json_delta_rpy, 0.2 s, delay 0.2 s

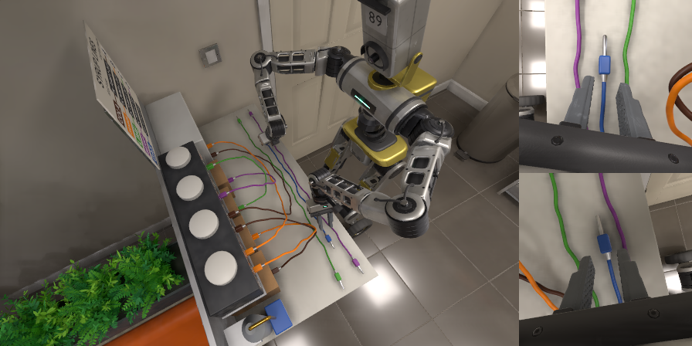R 371 -246 913, -2 -50 -87, -100 5 0, 27. L 390 229 911, 13 49 -86, 97 -25 0, 26. Base. Camera 660 432 1821, -16 -50 -85, -88 47 -12

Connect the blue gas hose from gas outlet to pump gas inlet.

{"right": {"position": {"x": -0.7, "y": -10.6, "z": -17.0}, "rotation": {"roll": 0.0, "pitch": 0.0, "yaw": 1.0}, "grip": 0.21}, "left": {"position": {"x": 1.4, "y": 14.2, "z": -15.2}, "grip": 0.27}}
